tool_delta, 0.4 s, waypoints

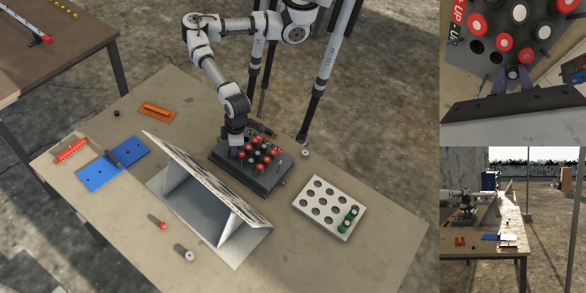R 76 975 692, 0 100 0, 9 0 -100, 25. Base. Camera 1839, 3 81 58, 100 -3 0

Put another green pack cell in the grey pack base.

R500501493500500500515 B500500500
